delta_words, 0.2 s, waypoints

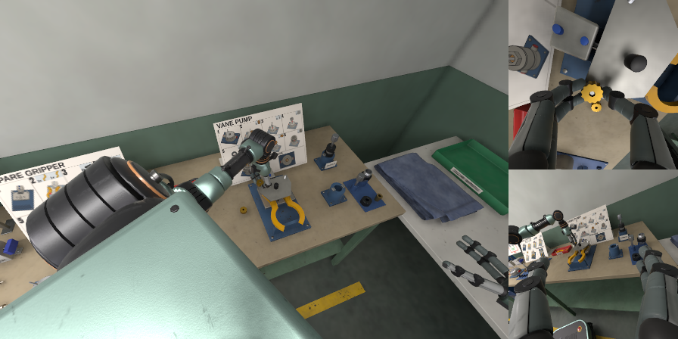R 514 554 178, -56 16 81, 80 33 50, 126, tips 0 -75 146, 12 74 147, -12 74 147. L 24 730 526, 0 100 0, 61 0 -79, 21, tips 0 20 145, 12 -19 147, -12 -18 146. Base. Head 46 51. Camera 1701, 0 77 63, 100 0 0

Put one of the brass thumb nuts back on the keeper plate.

R near 1 L up 1 cw 29 close 15t500485494i500514495m500511496 B500500499 E499500
